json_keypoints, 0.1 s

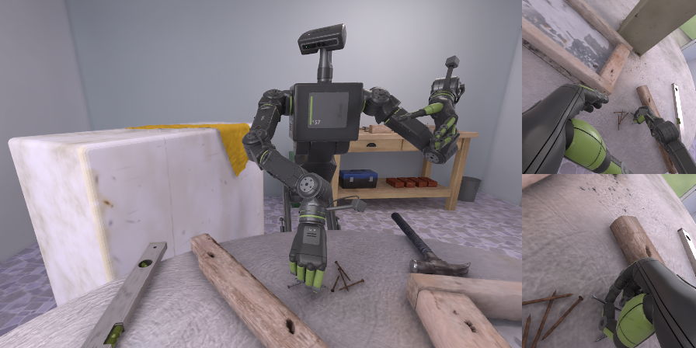R 674 -169 10, 0 0 -100, 96 -27 0, 0, tips 18 38 105, 19 52 107, 7 44 68, -10 40 61, -21 40 55. L 463 146 335, 13 -91 -40, -85 -31 42, 96, tips 15 12 123, 21 -106 124, 4 -106 125, -13 -107 122, -28 -104 102. Camera 1111 -287 395, -96 1 -27, 1 100 -2
{"right": {"points": [674.3, -169.0, 130.4, 664.7, -165.9, 10.4, 684.0, -171.3, 10.4], "thumb": [17.6, 38.4, 105.3], "index": [19.1, 52.0, 107.3], "middle": [6.5, 43.5, 68.1], "ring": [-9.6, 39.9, 60.6], "little": [-21.2, 39.6, 54.7]}, "left": {"points": [446.5, 254.3, 383.4, 413.1, 127.4, 359.7, 512.0, 163.6, 310.8], "thumb": [15.0, 12.0, 123.1], "index": [21.1, -105.6, 124.2], "middle": [4.0, -106.2, 125.3], "ring": [-12.6, -106.9, 121.5], "little": [-28.1, -104.4, 102.2]}}

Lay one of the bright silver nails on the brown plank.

{"right": {"points": [674.8, -169.3, 150.2, 665.2, -166.1, 30.2, 684.5, -171.6, 30.2], "thumb": [17.7, 41.4, 105.0], "index": [20.1, 49.0, 105.3], "middle": [6.5, 43.5, 65.9], "ring": [-9.6, 40.9, 58.6], "little": [-20.9, 39.8, 53.3]}, "left": {"points": [446.2, 254.3, 383.5, 412.9, 127.5, 359.7, 511.7, 163.7, 311.0]}}
